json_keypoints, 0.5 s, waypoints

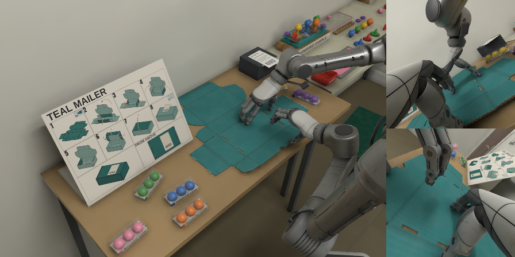R 617 -59 14, 13 1 -99, 12 99 3, 104, tips 8 -13 132, 23 111 135, 5 111 134, -11 113 131. L 487 -36 54, 58 1 -81, -81 -1 -58, 73, tips 10 0 133, 25 -89 136, 6 -89 135, -11 -91 131. Base. Camera -4 819 916, 55 -49 -68, -66 -75 0
{"right": {"points": [600.9, -60.3, 133.2, 608.9, -120.0, 12.3, 624.3, 2.7, 16.1], "thumb": [8.4, -13.1, 131.8], "index": [23.4, 110.8, 135.3], "middle": [4.9, 111.1, 133.9], "ring": [-11.3, 113.3, 131.0]}, "left": {"points": [417.7, -37.7, 151.7, 449.6, -36.6, 27.1, 525.1, -35.7, 81.0], "thumb": [10.4, -0.4, 133.5], "index": [24.7, -89.3, 135.6], "middle": [6.3, -89.5, 135.1], "ring": [-11.1, -90.6, 131.4]}, "base": [0.0, 0.0, 0.000]}

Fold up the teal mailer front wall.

{"right": {"points": [600.6, -62.8, 111.3, 605.9, -123.5, -9.2, 620.8, -0.7, -6.8], "thumb": [8.3, -9.2, 132.8], "index": [24.8, 111.0, 135.4], "middle": [6.9, 111.4, 135.2], "ring": [-11.3, 113.2, 131.0]}, "left": {"points": [438.2, -36.9, 176.7, 484.7, -35.6, 61.9, 534.3, -35.2, 98.5], "thumb": [15.4, -32.5, 131.5], "index": [24.6, -90.0, 135.5], "middle": [6.3, -89.6, 135.1], "ring": [-11.1, -90.4, 131.4]}}
